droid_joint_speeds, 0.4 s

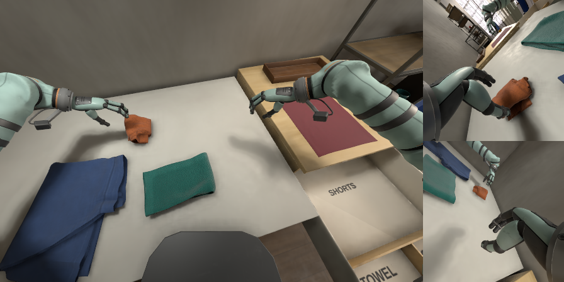R joints 58 67 -31 107 121 -66 -11, 537 -156 892, 9 25 -96, 31 91 26, 30, tips 12 18 104, 18 61 105, 3 61 105. L joints 39 71 -11 88 142 -85 -36, 541 333 857, 9 -25 -96, -33 91 -26, 62, tips 13 -2 104, 17 -77 106, 3 -77 105. Torso joints 140. Base. Head 0 42. Camera 213 0 1232, 54 0 -84, 0 -100 0

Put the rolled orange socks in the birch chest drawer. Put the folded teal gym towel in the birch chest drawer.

[0.00, 0.00, 0.00, 0.00, 0.00, 0.00, 0.00, 0.63, 0.000, 0.000, 0.000, 0.000, 0.000, 0.000, 0.000, 0.000, 0.000, 0.37, 0.07, -0.35, 0.11, -0.26, -0.15, 0.39, 0.23, 0.000, 0.000, 0.000, 0.000, 0.000, 0.000, 0.000, 0.000, 0.000, 0.000, 0.000, 0.000, 0.000, 0.00, 0.00]
